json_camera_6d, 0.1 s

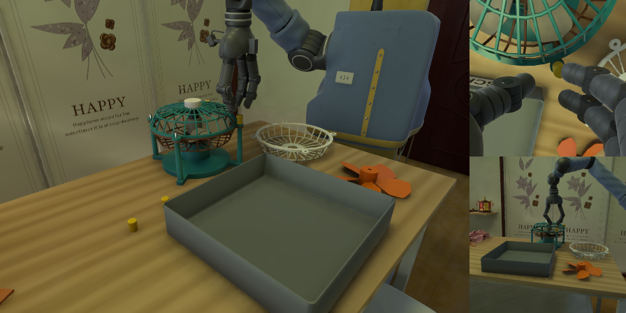R 7 -140 745, 0 87 50, 56 -41 72, 25, tips 0 -24 177, 15 23 178, -15 23 178. Base. Camera 384, -1 -90 -43
{"arm": {"position": [0.007, -0.140, 0.745], "rotation": [-0.826, -0.280, 0.488, 0.563, -0.409, 0.718], "gripper": 0.025, "thumb": [0.000, -0.024, 0.177], "index": [0.015, 0.023, 0.178], "middle": [-0.015, 0.023, 0.178]}, "base": [0.000, 0.000, 0.000]}

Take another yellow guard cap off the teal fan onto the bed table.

{"arm": {"position": [0.017, -0.143, 0.757], "rotation": [-0.850, -0.262, 0.456, 0.526, -0.428, 0.735], "gripper": 0.025, "thumb": [0.000, -0.025, 0.177], "index": [0.015, 0.023, 0.178], "middle": [-0.015, 0.023, 0.178]}, "base": [0.000, 0.000, 0.000]}
